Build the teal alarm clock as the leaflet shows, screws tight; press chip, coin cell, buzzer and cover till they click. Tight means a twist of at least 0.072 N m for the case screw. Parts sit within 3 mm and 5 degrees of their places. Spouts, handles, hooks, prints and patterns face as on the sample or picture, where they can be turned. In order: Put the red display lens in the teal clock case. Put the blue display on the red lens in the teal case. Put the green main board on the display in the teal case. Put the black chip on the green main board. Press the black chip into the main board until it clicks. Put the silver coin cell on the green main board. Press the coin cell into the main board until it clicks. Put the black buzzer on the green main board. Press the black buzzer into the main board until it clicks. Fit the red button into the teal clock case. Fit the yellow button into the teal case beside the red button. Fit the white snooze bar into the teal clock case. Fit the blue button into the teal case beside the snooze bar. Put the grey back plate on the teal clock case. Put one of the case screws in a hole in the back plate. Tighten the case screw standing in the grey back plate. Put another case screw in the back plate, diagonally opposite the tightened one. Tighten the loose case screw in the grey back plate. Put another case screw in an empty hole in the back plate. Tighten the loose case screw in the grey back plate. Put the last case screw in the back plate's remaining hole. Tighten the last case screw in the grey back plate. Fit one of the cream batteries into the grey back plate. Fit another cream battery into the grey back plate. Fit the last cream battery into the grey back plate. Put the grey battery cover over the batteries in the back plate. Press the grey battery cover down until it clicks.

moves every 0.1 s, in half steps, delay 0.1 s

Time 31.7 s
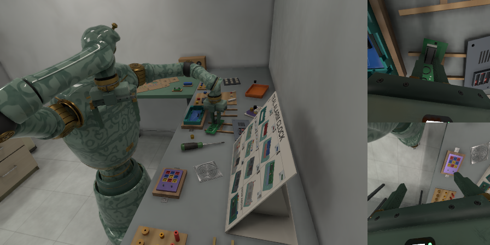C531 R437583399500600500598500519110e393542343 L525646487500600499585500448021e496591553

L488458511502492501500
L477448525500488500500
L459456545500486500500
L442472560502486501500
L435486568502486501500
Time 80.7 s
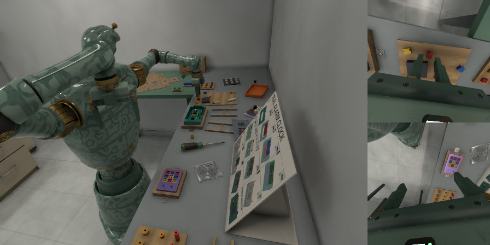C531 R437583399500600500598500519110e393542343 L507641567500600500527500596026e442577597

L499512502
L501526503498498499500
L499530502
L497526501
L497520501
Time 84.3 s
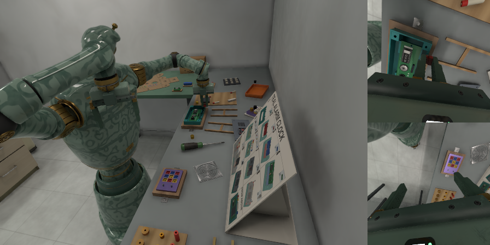C531 R437583399500600500598500519110e393542343 L514637518500600500599500484014e477582580

L500502500498506499500
hold
L499498502500500500500
hold
L498500499
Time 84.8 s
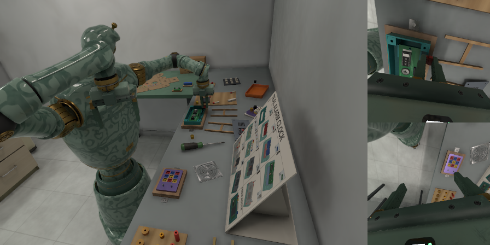C531 R437583399500600500598500519110e393542343 L514638518500600500597500475014e476583580

L497502498
L496502500499498502500
L497504501
hold
L500502500
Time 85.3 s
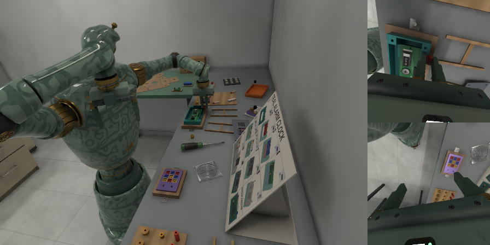C531 R437583399500600500598500519110e393542343 L513639518499600499597501476014e476583580

L500502500
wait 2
L500502500
L499504497
L498504499
L496502502
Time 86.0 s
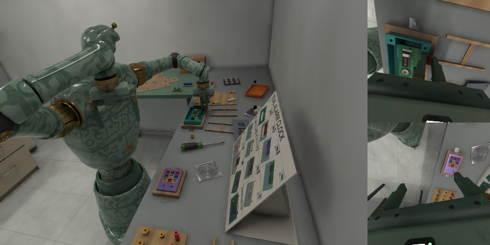C531 R437583399500600500598500519110e393542343 L513639518499600500597501476014e477583580

hold
L500498500
hold
hold
hold
L500506500
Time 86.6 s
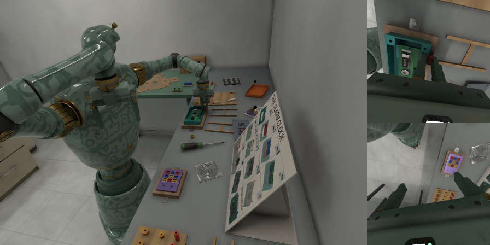C531 R437583399500600500598500519110e393542343 L513640518499600499597501476014e477583580

L500512500
L500512500
L500508500500500500510
L500504500500500500506
hold
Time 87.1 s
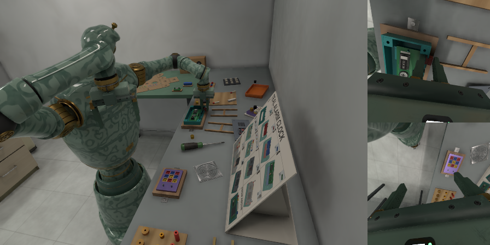C531 R437583399500600500598500519110e393542343 L513642518499600499597501476022e477584580

hold
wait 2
L499484502
L498468506500498500500
L490460530500492500500
L483460560500488500500
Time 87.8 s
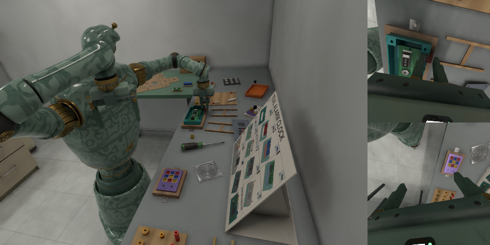C531 R437583399500600500598500519110e393542343 L513638519499600499597501477020e476583580

L476474585501484498500
L474488600503484499505
L470500605502486501500
L472510599500486500500e411492538
L478522579502484501500
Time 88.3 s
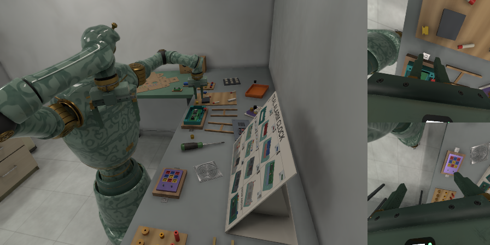C531 R437583399500600501598500519110e393542343 L506634544499600500600500491025e457578592

L485528552502484501500
L492526528501486498500
L495522511501486498500
L498512503
hold
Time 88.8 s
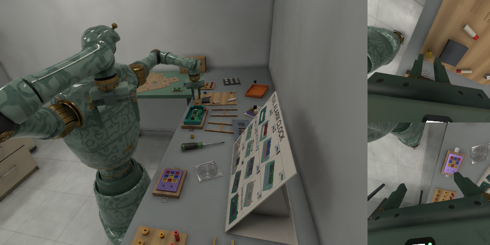C531 R437583399500600500598500519110e393542343 L503640554500600500600500504025e446578596

L500500500500498500500
hold
hold
L498512499
L498524499
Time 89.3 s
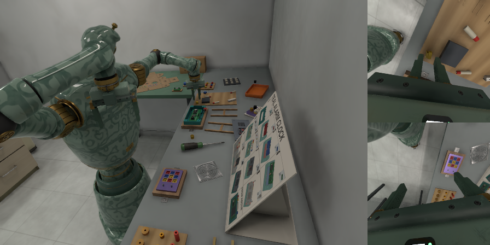C531 R437583399500600500598500519110e393542343 L504641554500600500600500506025e446578596

L499528502
L499526502
L497518501
L498512499
hold
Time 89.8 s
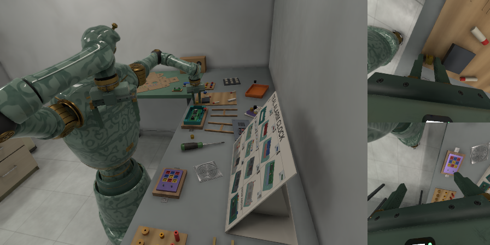C531 R437583399500600500598500519110e393542343 L503648554500600500600500506025e447578596

L500502500
hold
hold
L500498500
L500496500
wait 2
L499498502500500500484
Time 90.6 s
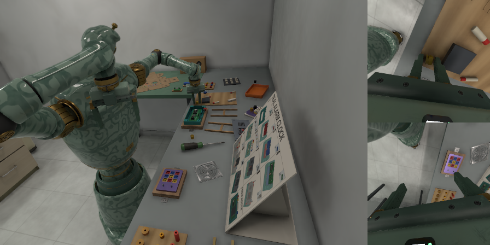C531 R437583399500600500598500519110e393542343 L503648554500600500600500506025e447578595

hold
L500500500
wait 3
L500498500
L500484500
L499466497500502500500
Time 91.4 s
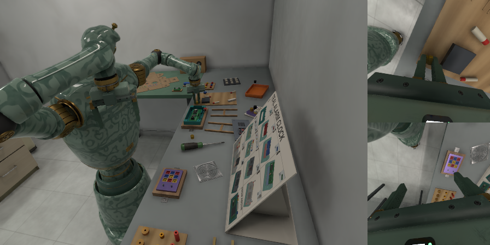C531 R437583399500600500598500519110e393542343 L503648554500600500600500506014e447578595

L501446487500508500500
L506432468500512500500
L513442439500514500500
L517460415500514500500
L519478400500514500500
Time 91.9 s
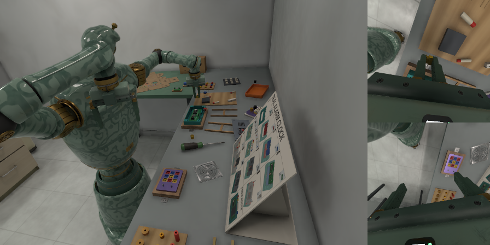C531 R437583399500600500598500519110e393542343 L505634546500600500600500498014e451577594

L520494396500514500500
L518504398497514501500
L518508402497514501500e578514446
L515516422498514499500e562508452
L510522447498514499500
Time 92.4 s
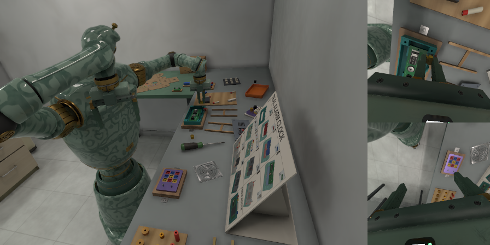C531 R437583399500600500598500519110e393542343 L510632519499600500599501485014e475582581

L506524473498512499500
L501518491500508500500
L498510499500504500500
hold
hold
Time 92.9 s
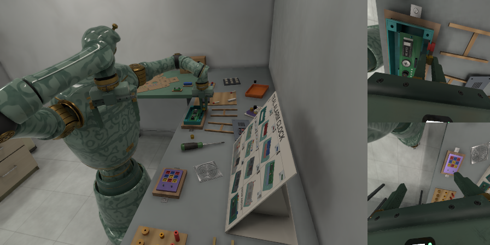C531 R437583399500600500598500519110e393543343 L512637512500600500597500476014e481584576

hold
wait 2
L497502501
L497504501
L499504502497500501500
L499504502
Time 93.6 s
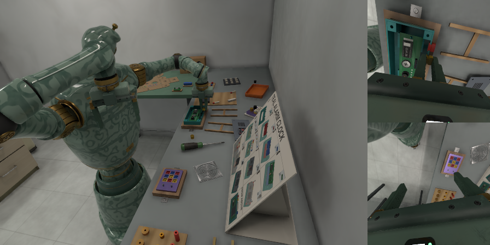C531 R437583399500600500598500519110e393543343 L512638512500600500597500475014e480584576

hold
L498502499
L500502500
hold
L500500500
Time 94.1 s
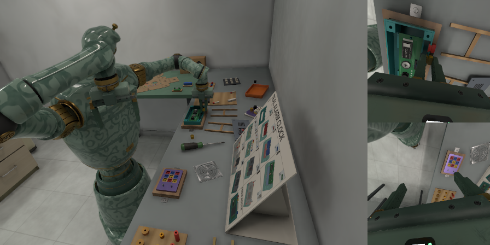C531 R437583399500600500598500519110e393543343 L512639512499600499597500475014e480584577

L498500499
hold
L497500501
hold
L500500500
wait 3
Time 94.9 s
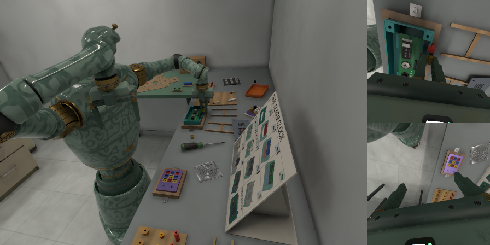C531 R437583399500600500598500519110e393543343 L512640512499600499597500476014e480584577

L500506500
L500512500
L500512500
L500508500500500500510
L500504500500500500506
hold
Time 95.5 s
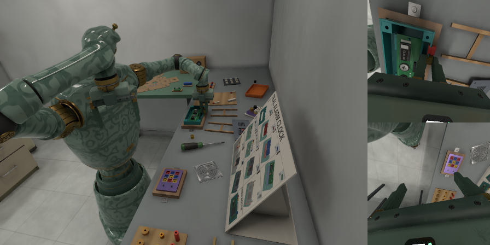C531 R437583399500600500598500519110e393543343 L512642512499600499597500476024e480585577

hold
hold
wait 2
L499484502
L502470504501494498500
L519462515501470498500
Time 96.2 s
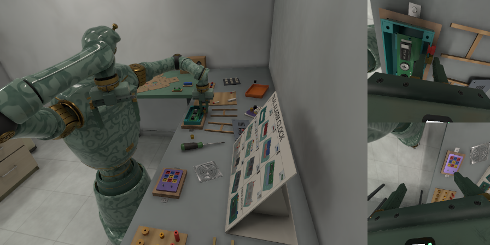C531 R437583399500600500598500519110e393543343 L512640512499600499597500476020e480585577

L536462528500444500500
L554472545500432500500
L565486554502430501506
L569496556502430501500
L570500554501432498500
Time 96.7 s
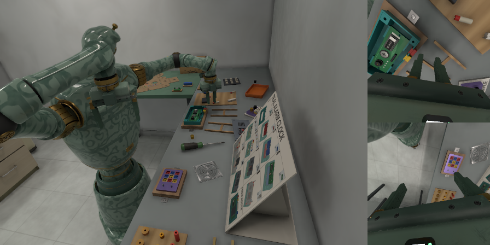C531 R437583399500600500598500519110e393543343 L525633522499600499595501531026e479582578

L569500556502432497500
L569500556502432497500
L569500556501432498500
L569500556501432498500
L570506554503432499500
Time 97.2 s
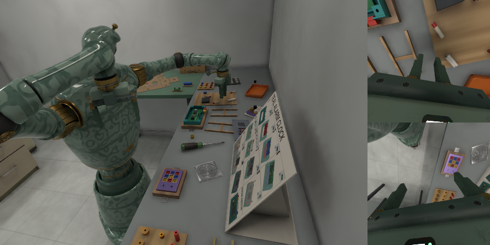C531 R437583399500600500598500519110e393543343 L545633538499600499556501583026e482582575

L565514551504432498500
L549522539502432497500
L532528528502430497500e516500479
L516526515502432497500
L507520507502436497500
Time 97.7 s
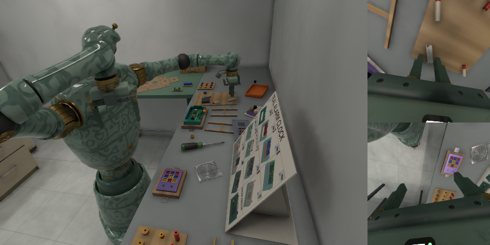C531 R437583399500600500598500519110e393542343 L558638548499600500493500600026e489583567

L502512501501462498500
L500502500501486498500
hold
hold
hold
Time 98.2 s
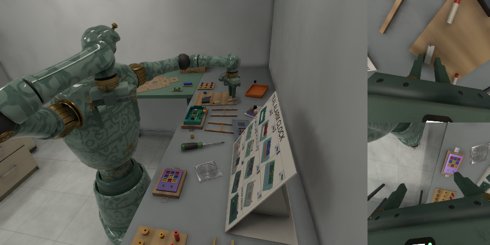C531 R437583399500600500598500519110e393542343 L559641549500600500469500595026e489583567

L500500500
L499506502
L497520501500502500500
L497528501
L497526501
L499520502
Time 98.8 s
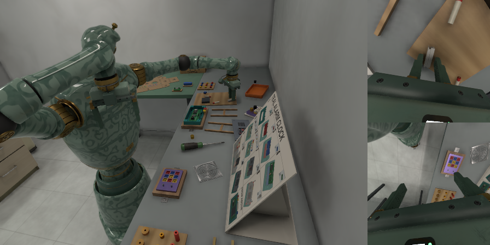C531 R437583399500600500598500519110e393542343 L559645549500600501470499595026e489585566

L500516500498500499500
L498510499
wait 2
L498500499
L498498499
hold
L499498502500500500483
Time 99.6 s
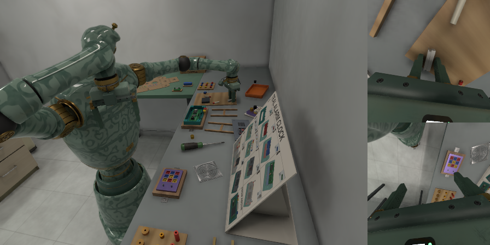C531 R437583399500600500598500519110e393542343 L559648549500600500470500595026e489586567

hold
hold
hold
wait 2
L498496499500502500500
L498482499500506500500
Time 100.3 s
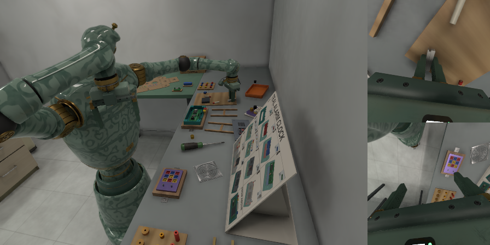C531 R437583399500600500598500519110e393542343 L559648549500600500470500595014e489586567

L498464499500514500500
L489444488501538503500
L474432474501560503500
L453442455499568502500
L436460437499572502500
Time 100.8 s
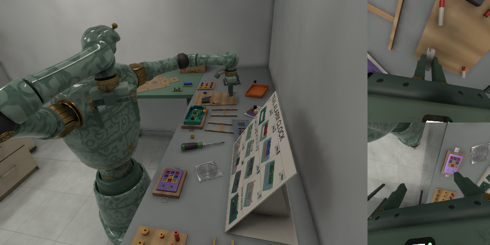C531 R437583399500600500598500519110e393542343 L556637546500600500497500600014e487583569

L427482429499572502500
L423494424499570502500
L421498423499570502500
L418500424500572504500
L420500425500572504500e501496498
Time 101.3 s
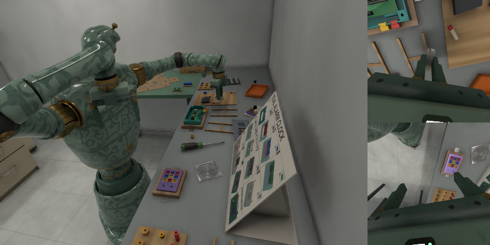C531 R437583399500600500598500519110e393542343 L536631527501600500561499579014e482582575

L420500422499574502500
L421504423499572502500
L423510427499572502500
L438516441499572502500
L456522457501570503500
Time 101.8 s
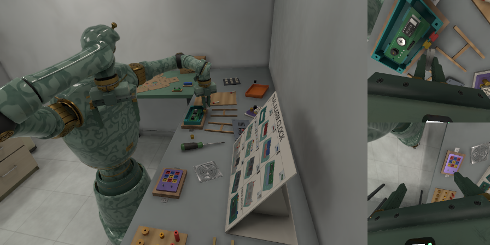C531 R437583399500600500598500519110e393542343 L514633505501600501599499516014e485582572

L475524477501558503500
L489522491499544502500
L497512498499524502500
hold
hold
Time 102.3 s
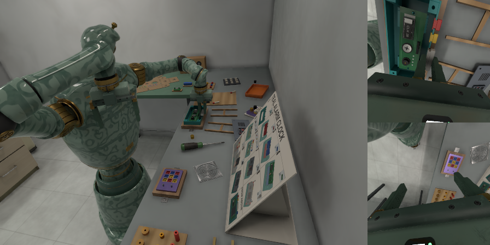C531 R437583399500600500598500519110e393542343 L509638501500600500597501475014e487586569

L497502501
L498504503497500501500
L499504502
L500502500
L498502499
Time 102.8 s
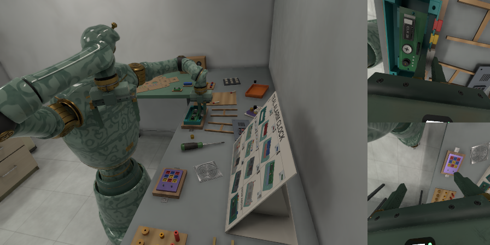C531 R437583399500600500598500519110e393542343 L509639501499600499597501475014e486586570

hold
L499500502
L501500503
L500502500
L499502497
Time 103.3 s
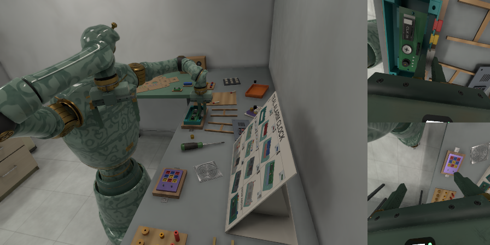C531 R437583399500600500598500519110e393542343 L509639501499600499597501475014e486587570

L498502499
L497502501
hold
L499500502
hold
hold
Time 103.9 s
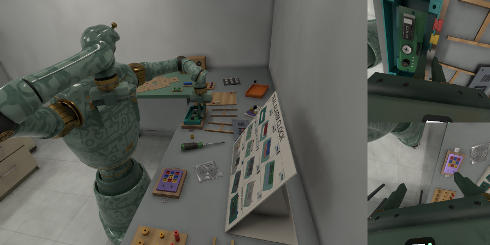C531 R437583399500600500598500519110e393542343 L509640501499600499597500475014e486587570

hold
L500504500
L500512500
L500512500
L500508500500500500510
L500504500500500500506
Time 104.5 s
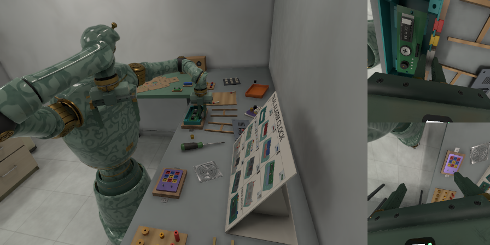C531 R437583399500600500598500519110e393542343 L509642501499600499597501475014e486588570

hold
hold
hold
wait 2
L497482501
L498466506
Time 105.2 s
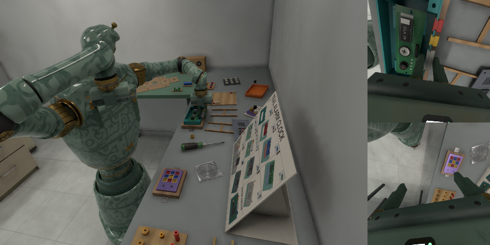C531 R437583399500600500598500519110e393542343 L509642501499600499597501475020e486588570

L506460535500506500500
L509462568500510500500
L511474593500510500500
L513488606501510498506
L511496612503512499500
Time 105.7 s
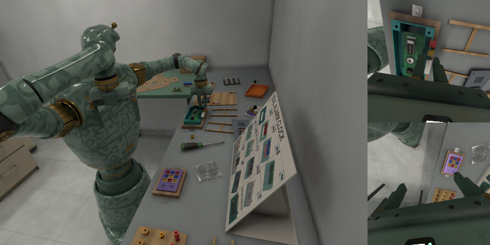C531 R437583399500600500598500519110e393542343 L511634514499600499595500469020e478583579

L512498610502512501500
L513500609502510501500
L513500613503510499500
L511498612501512498500e444492528
L512498610500512500500
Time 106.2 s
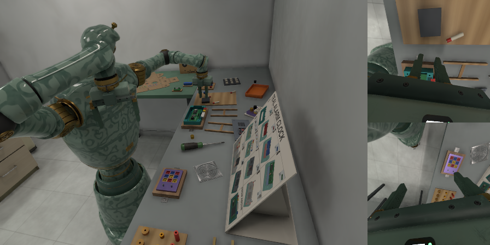C531 R437583399500600500598500519110e393542343 L514633544500600499592500460026e459578591

L512500610502510501500
L512500610503510499500
L512504607503512499500
L511510605502512501500
L508520584502512501500e493510503
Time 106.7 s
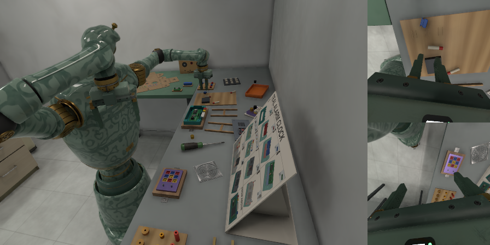C531 R437583399500600500598500519110e393542343 L518633572500600499587500451026e449577595

L506528556501512498500e497508501
L505528529501510498500e500504500
L500522512503510499500
L501510503
hold
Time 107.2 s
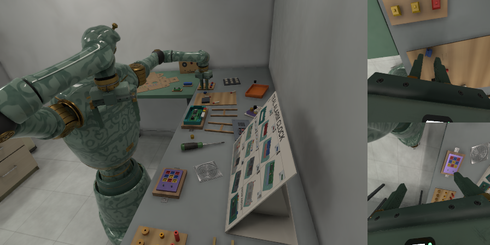C531 R437583399500600500598500519110e393542343 L520640588500600499582500442026e448578595

hold
hold
hold
hold
L501512503
L501526506500502500500
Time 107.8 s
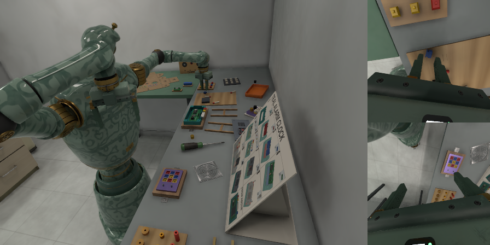C531 R437583399500600500598500519110e393542343 L520641589500600500581500441026e448578595

L501528503
L500524500
L497518501
L497514501
hold
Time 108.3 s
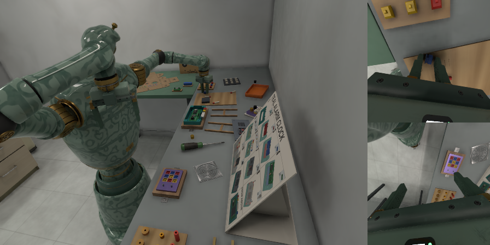C531 R437583399500600500598500519110e393542343 L520648589500600500580500440026e449579595

L500504500
hold
hold
L500502500
L500498500
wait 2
L498498499500500500483
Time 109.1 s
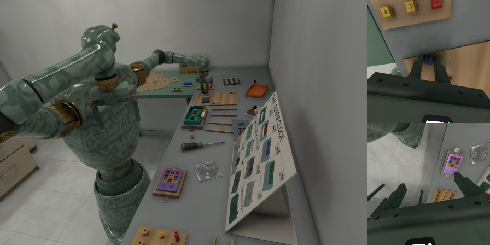C531 R437583399500600500598500519110e393542343 L520648589500600500580500440026e449579595

hold
hold
hold
hold
hold
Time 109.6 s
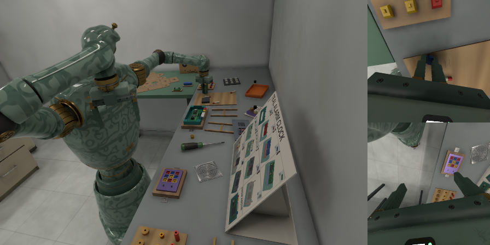C531 R437583399500600500598500519110e393542343 L520648589500600500580500440014e449578595

L500496500
L500484500
L499468497500498500500
L497448486500494500500
L496434469500492500500
L493442441500490500500
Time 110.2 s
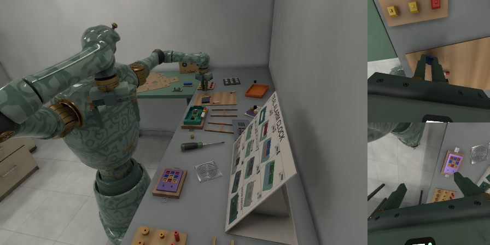C531 R437583399500600500598500519110e393542343 L520641588500600500582500442014e448578595

L488460416500490500500
L485480402499492502500
L485494395497490501500e520506494
L486500396497490501500e527508491
L485500395498492499500e538508486
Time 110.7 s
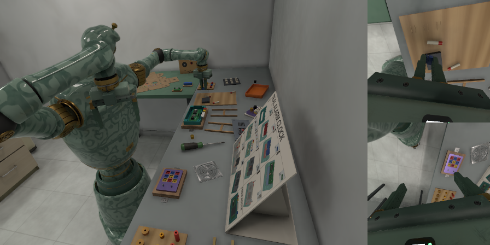C531 R437583399500600500598500519110e393542343 L517631566500600500586500450014e450577594

L484502392498492499500
L485500395497490501500
L485500395499490502500
L485500395500490500500
L485500395498490499500
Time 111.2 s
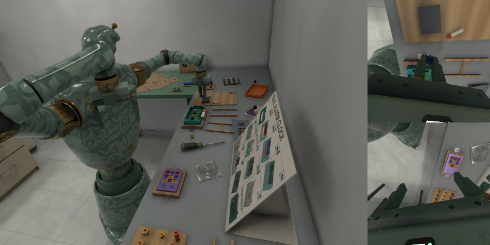C531 R437583399500600500598500519110e393542343 L513632537500600500590500457014e463579589

L485500395497490501500
L485500395497490501500
L485500398498492499500e567508436
L485502398498492499500e566504431
L485508405497490501500
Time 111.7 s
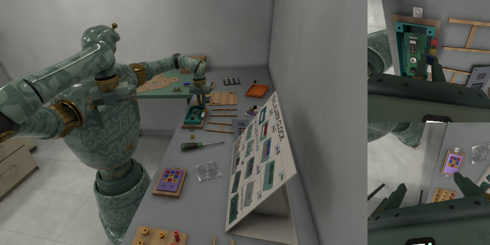C531 R437583399500600500598500519110e393542343 L509632508500600500594500466014e482584575

L488516423499490502500
L490520449500492500500
L494522472498492499500
L497520491498494499500
L498512499
